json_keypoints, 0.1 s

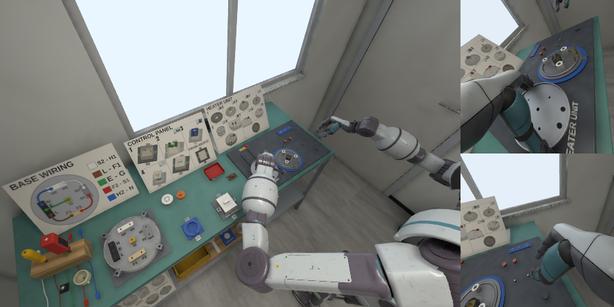R 645 -302 135, 35 54 -76, 84 -54 0, 13, tips 22 35 153, 23 81 155, 9 55 93. L 675 96 29, 6 -1 -100, -65 76 -4, 119, tips 22 30 143, 30 -144 145, 6 -143 147. Base. Camera 242 690 1034, 49 -39 -78, -58 -81 3
{"right": {"points": [603.3, -367.4, 226.0, 631.7, -293.2, 134.6, 659.2, -310.8, 134.7], "thumb": [21.6, 34.7, 153.5], "index": [23.4, 80.8, 155.3], "middle": [8.8, 54.5, 92.9]}, "left": {"points": [668.5, 96.5, 149.2, 630.2, 148.6, 26.6, 720.7, 43.2, 32.3], "thumb": [22.3, 29.8, 142.8], "index": [29.9, -144.4, 145.2], "middle": [5.8, -143.0, 146.7]}, "base": [0.0, 0.0, 0.000]}

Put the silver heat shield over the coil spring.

{"right": {"points": [603.2, -367.2, 226.2, 631.6, -293.1, 134.7, 659.1, -310.6, 134.9], "thumb": [21.5, 34.5, 153.5], "index": [23.0, 80.4, 155.3], "middle": [8.8, 54.6, 93.0]}, "left": {"points": [669.2, 94.8, 174.6, 630.3, 146.5, 52.1, 720.6, 41.5, 57.4], "thumb": [20.2, 23.8, 144.8], "index": [29.2, -130.7, 150.4], "middle": [6.0, -136.8, 148.6]}, "base": [-0.1, -0.1, 0.000]}
